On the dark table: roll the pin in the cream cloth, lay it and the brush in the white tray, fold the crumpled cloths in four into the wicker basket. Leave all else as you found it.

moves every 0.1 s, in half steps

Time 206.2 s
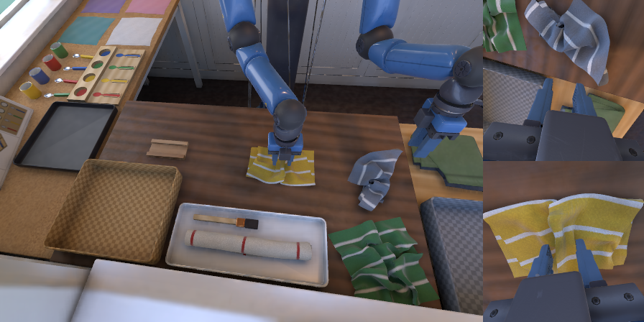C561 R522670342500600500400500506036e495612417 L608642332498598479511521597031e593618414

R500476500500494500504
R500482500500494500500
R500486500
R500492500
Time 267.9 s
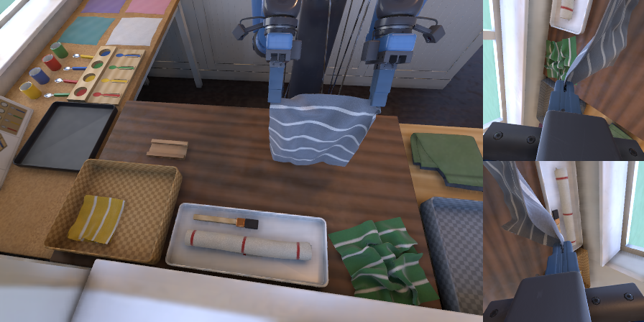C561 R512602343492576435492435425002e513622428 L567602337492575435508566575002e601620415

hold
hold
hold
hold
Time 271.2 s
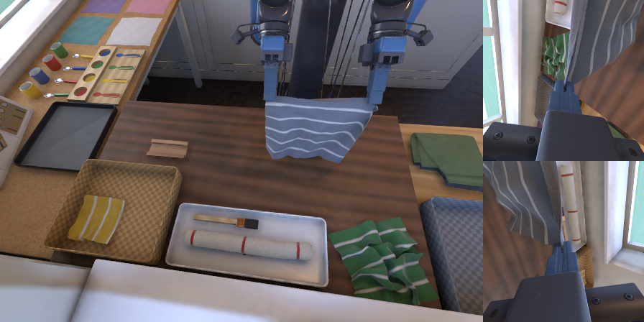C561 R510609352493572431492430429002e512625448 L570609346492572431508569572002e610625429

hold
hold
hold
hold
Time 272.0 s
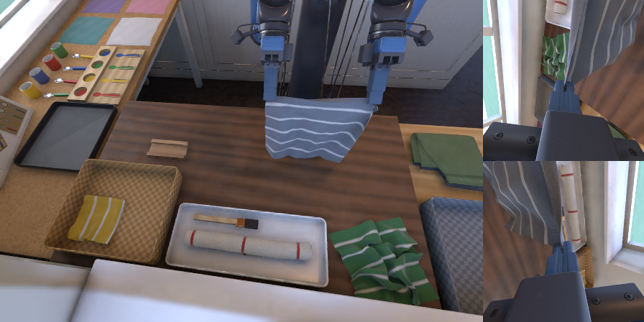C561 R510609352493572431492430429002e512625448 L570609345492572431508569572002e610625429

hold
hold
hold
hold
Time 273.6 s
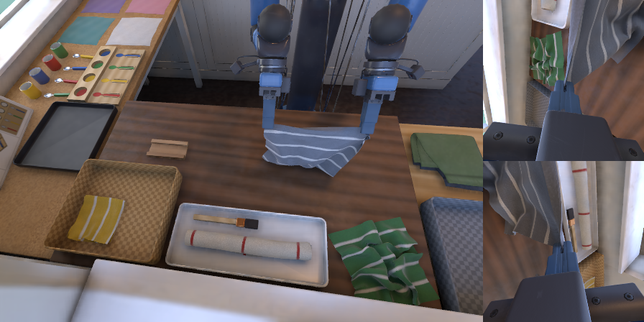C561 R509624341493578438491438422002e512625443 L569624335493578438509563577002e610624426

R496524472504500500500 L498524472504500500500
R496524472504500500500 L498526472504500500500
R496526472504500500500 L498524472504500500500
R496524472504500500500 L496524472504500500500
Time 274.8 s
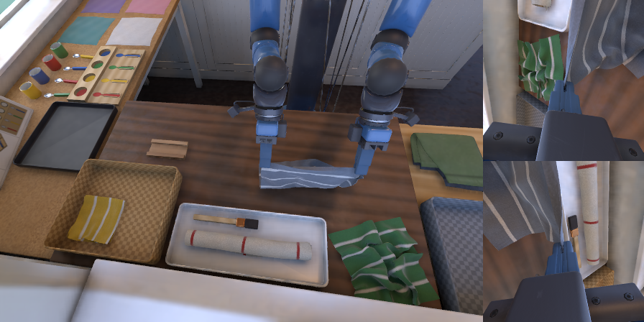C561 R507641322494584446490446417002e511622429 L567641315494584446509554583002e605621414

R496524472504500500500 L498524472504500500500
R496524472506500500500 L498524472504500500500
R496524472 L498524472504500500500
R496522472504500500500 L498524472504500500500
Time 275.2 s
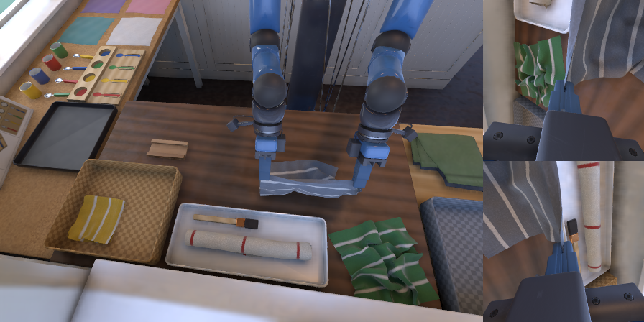C561 R506647316494586449490449415002e511620423 L567647309494586449509552585002e604619409

R496524474 L498524472504500500500
R496524474 L498524474
R497520478 L499518480
R497514486 L499514486
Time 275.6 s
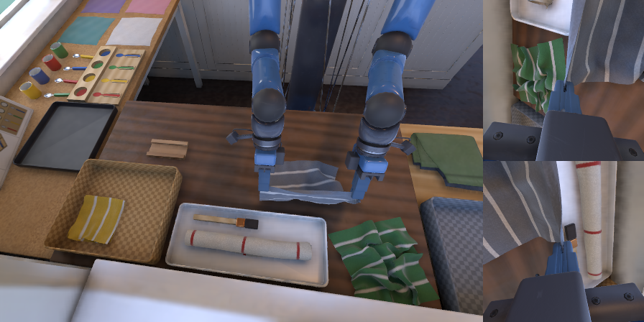C561 R506652310495586450490450414002e511619418 L566652304494586450509551586002e602617404

R498506494
hold
L500498500
hold
hold
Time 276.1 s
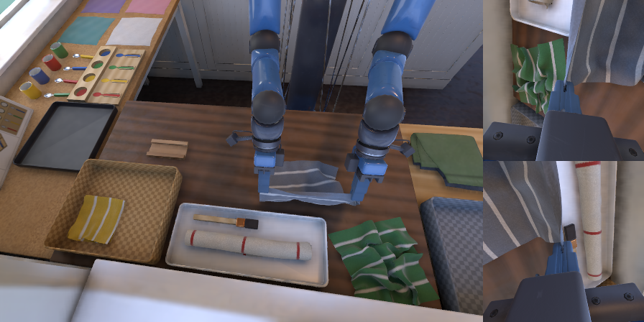C561 R505652310495586450490450414002e510618418 L566652303494586450509551586002e602617404

hold
R500502506 L501500508
R501504512500500502500 L499502516500498500500
R499506520498498504500 L500506526498498500500
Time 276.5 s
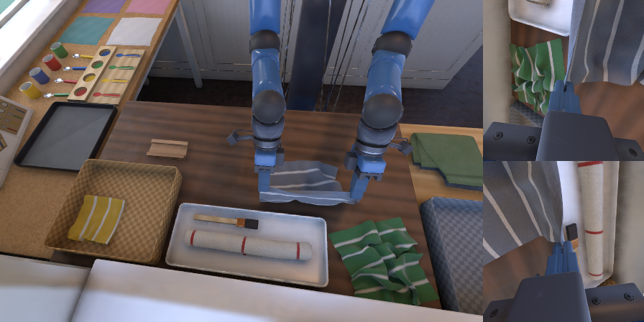C561 R506653311494586450491449414002e511619419 L566653305495586449509551586002e602618405

R500508526 L500508534496498502500
R502508526496496502500 L500508534496496502500
R502510526496496502500 L500510534498496502500
R500512524496496502500 L500514534496496502500
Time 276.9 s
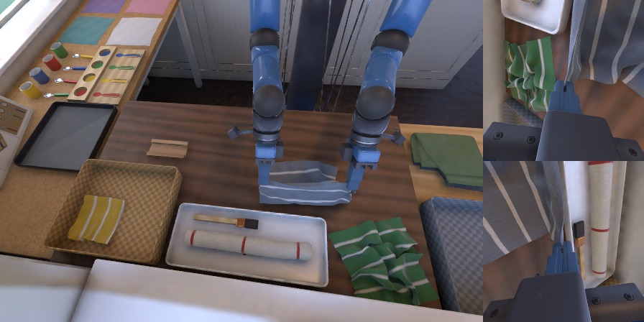C561 R506655317494585447494447415002e511621426 L566655313494585447505553584002e605621412

R499514522496498504500 L500514532494498502500
R499514522494498504500 L500514530494498502500
R502516524494496502500 L500516532496496502500
R502514524494496502500 L500514532496496502500
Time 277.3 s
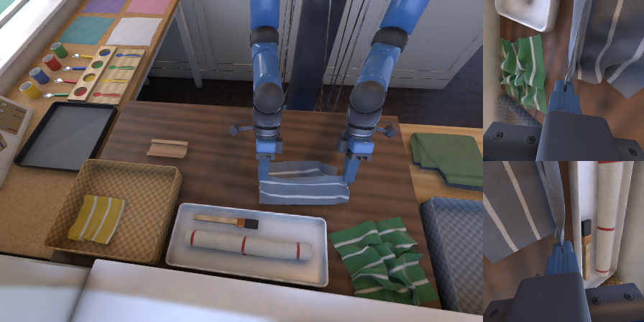C561 R506659322493582444498444417002e511623433 L566658320494582444502557582002e608623420

R500514524496496502500 L502514530496496502500
R499516522496498502500 L502516530494498504500
R499518522494498502500 L500518530494498502500
R502518524494498502500 L500518530494498502500
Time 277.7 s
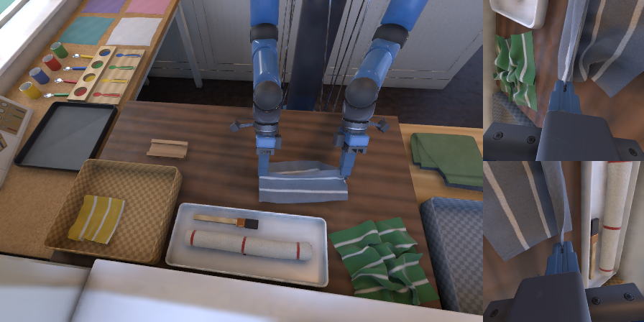C561 R506662327493580441500440420002e511625441 L566662326494580440500560580002e611625428

R502518524494498502500 L502516530494498502500
R499518522494498504500 L502518530494498502500
R499518522494498504500 L502520528494498502500
R502520524496498502500 L502520526496498502500
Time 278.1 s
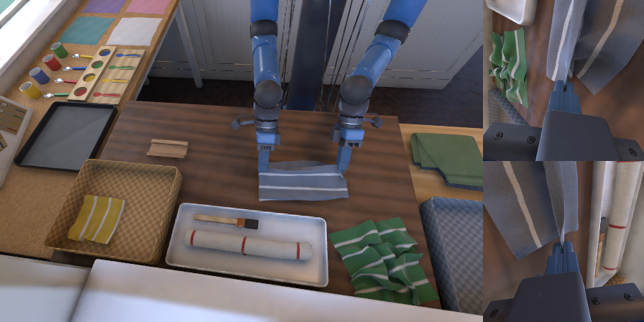C561 R506666332492578437503437422002e511625448 L566666333493577437497563577002e615625435

R502522524498498500500 L502522526
R501518520 L501518520
R501514512 L501514514
R500508506 L501508508
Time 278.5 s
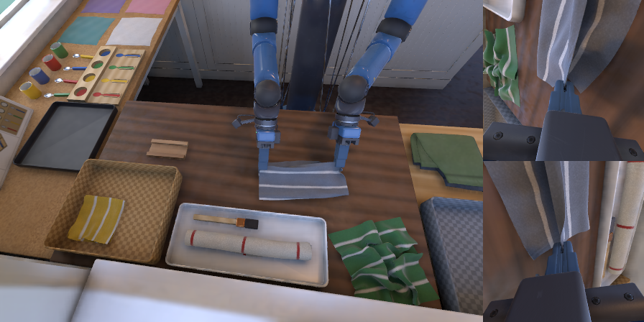C561 R506670336493577437503437422002e511625453 L566670337493577437497563577002e618625438

R500502502
hold
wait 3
L502498500
hold
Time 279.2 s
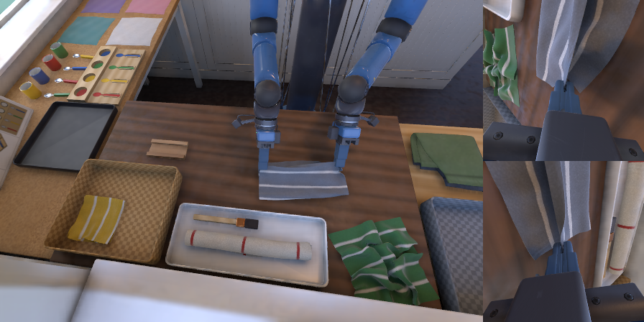C561 R506670336493577437503437422002e511625453 L567670337493577437497563577002e618625438

hold
hold
R500502502 L502502504
R500504504498500502500 L503504508498498500500
R501506508498498502500 L503506512498498502500
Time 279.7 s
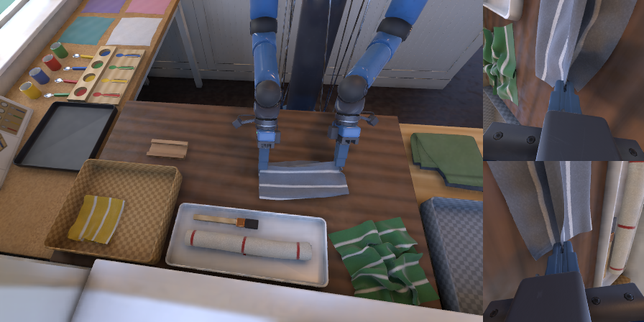C561 R506671337492577436504436423002e511625454 L567671338493577436496564577002e618625439

R503508510 L503508514
R503508510500498502500 L503508514500498502500
R503510510 L503510516
R503510510500498502500 L503510516500498502500
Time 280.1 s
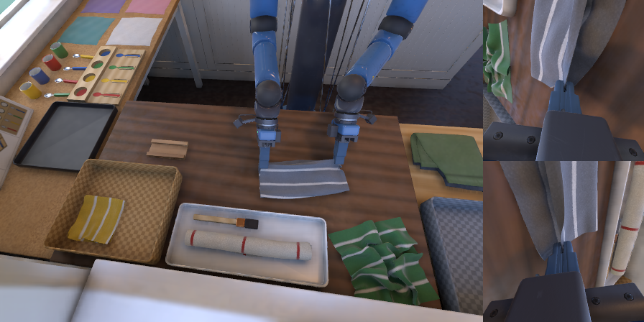C561 R507673339492577436506437423002e511625456 L567673341493577436494564577002e620625441

R501508510 L503508514
R501506508498498502500 L503506512500498502500
R500504504 L503504508
R500502502 L502502504
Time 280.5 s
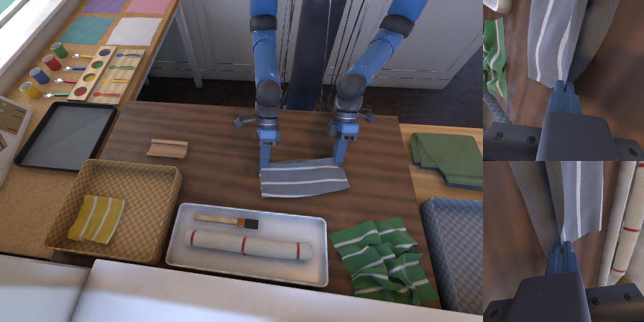C561 R507674340493576436508436424002e511625458 L568674343493576436493564577002e622625443

hold
L500500500
hold
R500500500500500500512 L500500500500500500512
hold
R500498502502500500520 L500496502500500500521
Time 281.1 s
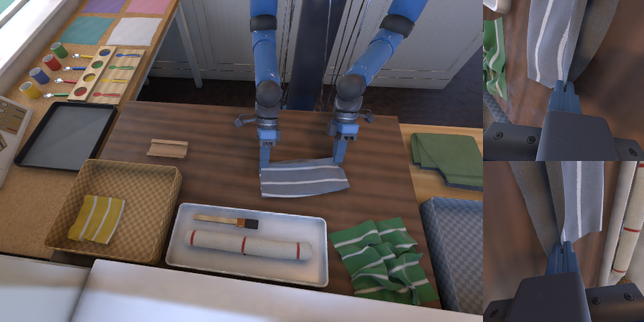C561 R508674340493576436507436423002e511625458 L568674343493577436493564577007e622625443

R499494510 L499494510
R499492516500500500522 L499492516500500500503
R499492520 L499492520
R499490520 L497490522
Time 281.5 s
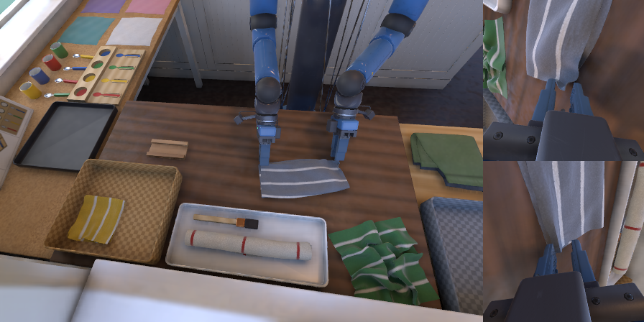C561 R507673343493577436507437423024e511625461 L568673346493577436493564577024e623625445

R499492522 L499492522
R499492520 L499492520
R497488516502500500500 L499488516502500500500
R497484512506500498503 L503484512506500500504
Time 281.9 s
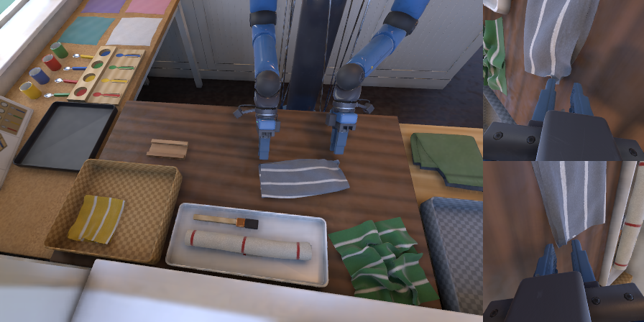C561 R507671348493577437507437423024e511625465 L567671350493577436493563577024e626625447

R497482508508500497500 L505482508508500499500
R494480504508500499504 L504482506508500497500
R494480504508500499500 L504480506508500497500
R494480504508500499500 L506480506508500499500
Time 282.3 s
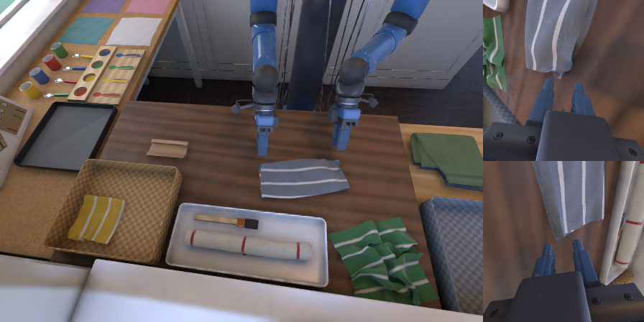C561 R506667349494581441507442419028e512625463 L568667352494581441494559581028e625625446

R494480506510500499500 L506480506510500499500
R494480506510500499500 L504480506508500499500
R494484502506500500500 L502484504506500500500
R496488502504500500500 L502488502504500500503
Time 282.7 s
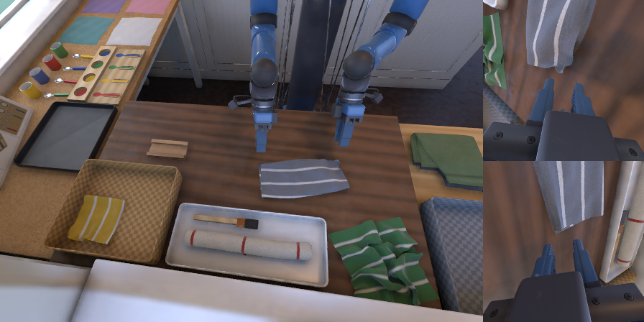C561 R505662350494584446506447416028e512625461 L570663353494584446494554584028e624625445

L502494500504500500500
hold
hold
hold
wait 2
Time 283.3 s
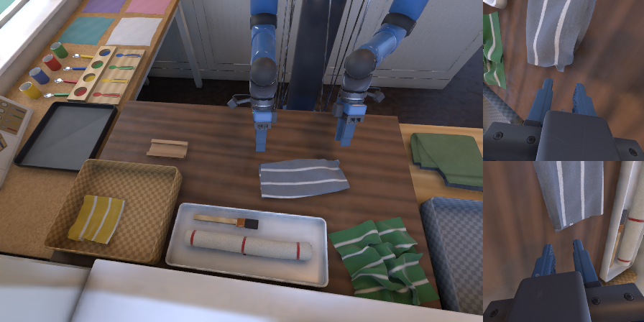C561 R505662350494585447506448415028e512625460 L570662353494585447494552585031e623625445

R502502496506500500500 L498502498506500500500
R503506492514500499503 L496506494512500497500
R505510488522500497500 L493508488520500497500
R507512483528500496500 L491510485526500496500
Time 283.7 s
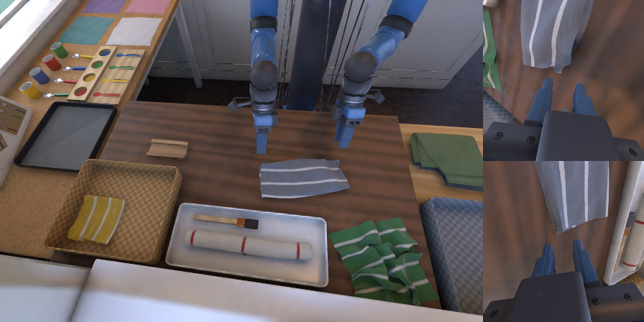C561 R505663349495589455506456411028e511625453 L569663352495589455494545589031e620625441

R507512483530500498500 L489512485530500496500
R509510483530500498500 L489512487530502498500
R509510485530500496500 L489510487530502498500
R507510485528500496500 L491510487530500496503
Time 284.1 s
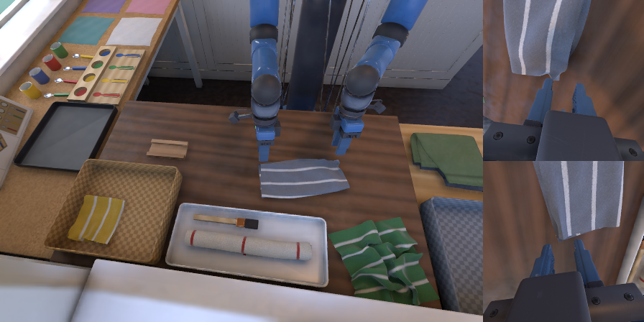C561 R507666345497597477505477403031e511624437 L567666349497597476496524597031e611625428

R507508485528500496500 L491508487528500496500
R507508485528500496500 L491508489528500496500
R505506488524500498500 L491506491524502496500
R505504492516500499500 L495504492516500499500
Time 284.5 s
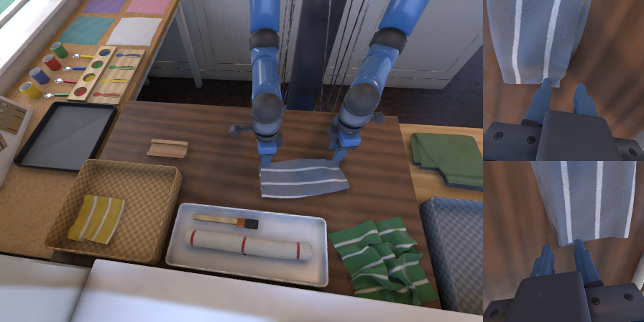C561 R508668342499600497505497400031e511621423 L565668346500600496497504600034e605622416

R504502498508500499500 L498502496508500499500
hold
R500498502
L500498502
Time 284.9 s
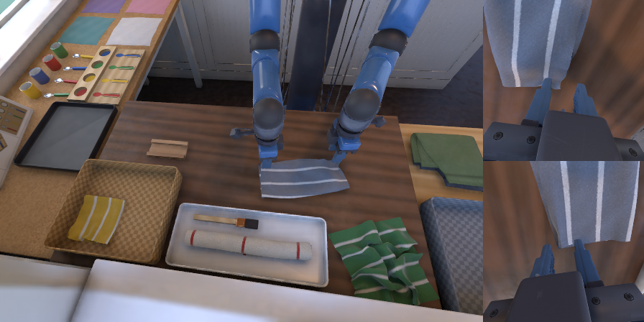C561 R509668342500600500505500400031e511620421 L564668345500600500497500600034e604621414

hold
hold
R500504500 L500506500
R500510500 L500510500
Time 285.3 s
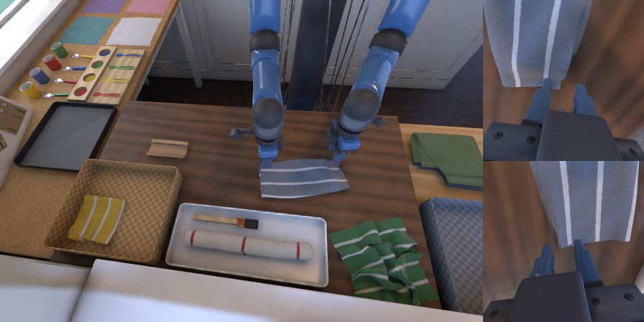C561 R509668341500600500505500400031e511620421 L564668345500600500497500600034e604621414

R500516500 L500516498
R500520500 L500520498
R500522500500502498500 L500524498
R500524502 L498524496
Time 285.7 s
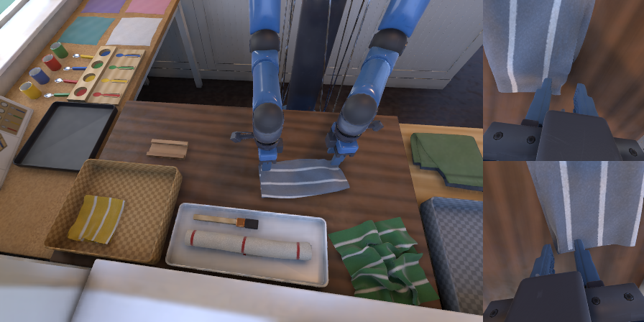C561 R509673341500600500504500400031e511620421 L564673345500600500497500600034e604621414

R500524500500500500500 L498522498
R500522500 L500518500500500502500
R500516500 L500516502
R500512502 L500512500
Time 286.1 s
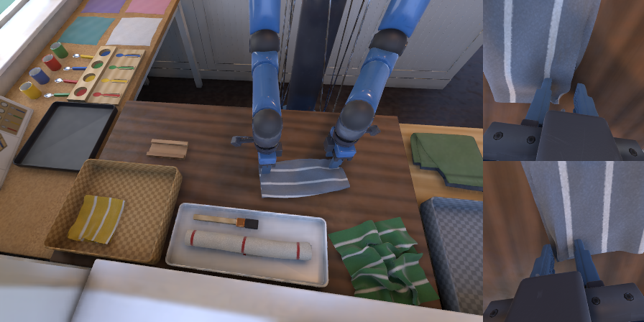C561 R509678341500600501504501400031e511620421 L564677345500600500497500600034e604621414

R500506500
hold
hold
hold
R500500502500500500497 L500500500500500500497
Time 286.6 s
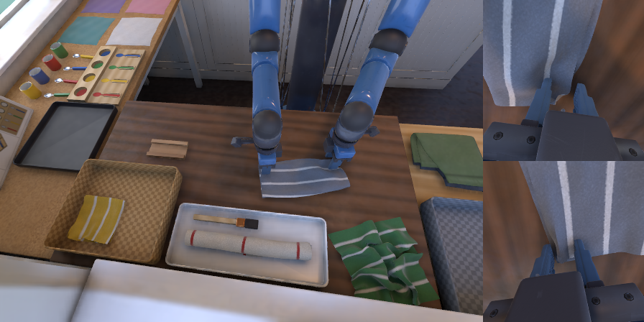C561 R509678341500600500504500400031e511620421 L564678345500600500497500600034e604621414

hold
hold
hold
hold
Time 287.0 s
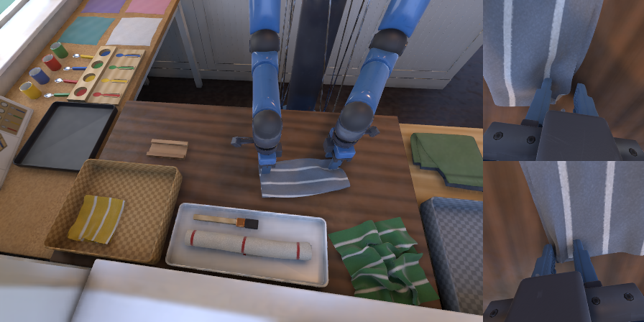C561 R509678342500600500504500400028e511620421 L564678345500600500497500600031e604621414

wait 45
R500500500500500500497 L500498500500500500496
R500500498
R500498498500500500504 L500500498500500500492
R500498498 L502500496
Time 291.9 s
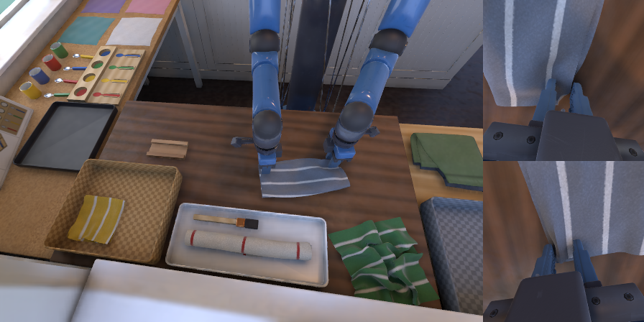C561 R509678341500600500504500400025e511620421 L564678344500600500497500600023e604621414

R500500498500500500492 L502500496500500500497
R500500498500500500497
R500500498500500500496 L500500498500500500497
R500500498 L500498496
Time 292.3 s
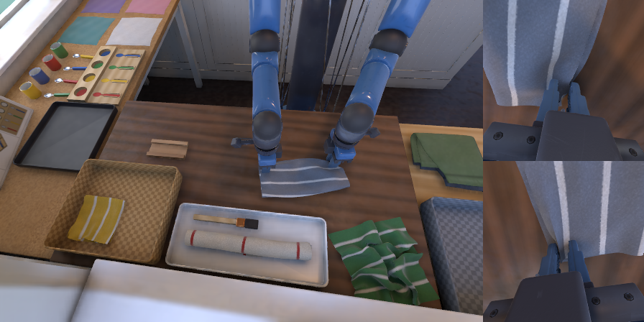C561 R509678341500600500504500400016e510620420 L564678344500600500497500600017e604621413

R502500498500500500497 L500498496500500500496
L500500498
R500498498500500500494 L500500498500500500494
L500500496
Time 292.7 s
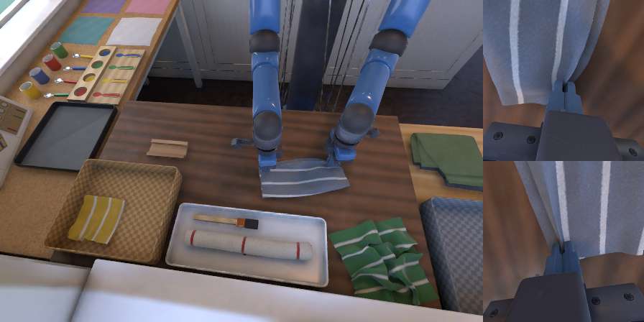C561 R509678340500600500504500400005e511619420 L564678343500600500497500600005e603620413

R500500496500500500497 L502502496500500500497
R500500494 L502500494
L500500494
R500500498
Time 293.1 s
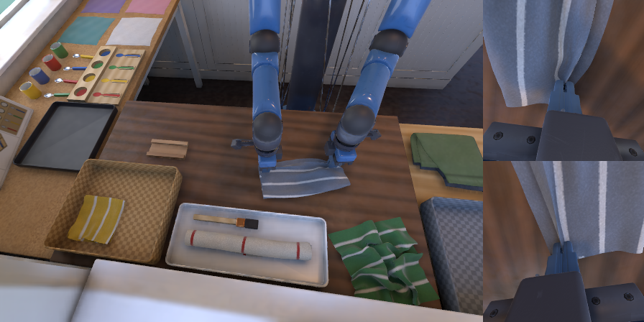C561 R509678339500600500504500400003e511619419 L564678342500600500497500600003e603620412

hold
hold
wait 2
R500486500498500500500 L502488498498500500500
R500472498494502500500 L504474494494500500500
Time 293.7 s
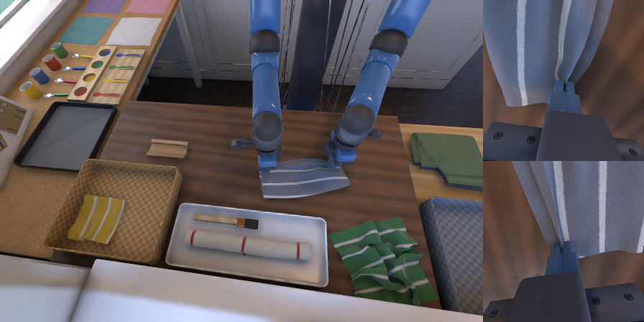C561 R509677339500600500504500400003e511619419 L564677342500600499497501600003e603620412

R500456494492502501500 L505458492492500501500
R497444492490502503500 L505446490490500499500
R495438490486504503500 L503442482486502499500
R495440486484504501500 L500442476484504501500
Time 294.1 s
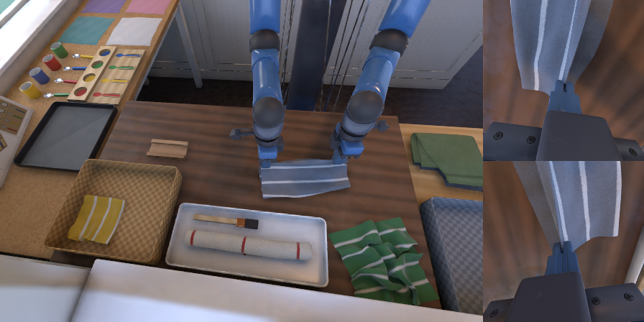C561 R508666338499600491502491400003e511620422 L565666339499600491498509600003e604620413

R495442482484504501500 L500442474484504501500
R495442482484504501500 L502442474484504499500
R493442482484504501500 L500442474484504499500
R493440484484506501500 L500440476484504501500
